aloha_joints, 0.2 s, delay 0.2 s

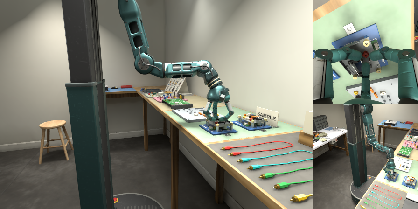R joints 9 7 86 -23 -59 -142, 467 -101 36, 1 0 -100, -75 66 0, 19, tips 0 -18 136, 15 9 136, -16 9 136. Torso joints 826. Base. Camera 154 -867 277, 5 98 -20, 100 -6 -2
[0.163, 0.114, 1.493, -0.410, -1.023, -2.473, 0.13, 0.000, -0.018, 0.136, 0.015, 0.009, 0.136, -0.016, 0.009, 0.136, 0.826, 0.000, 0.000, 0.000]

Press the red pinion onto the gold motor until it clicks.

[0.163, 0.115, 1.492, -0.410, -1.022, -2.472, 0.04, 0.000, -0.011, 0.136, 0.009, 0.005, 0.136, -0.009, 0.006, 0.136, 0.826, 0.000, 0.000, 0.000]
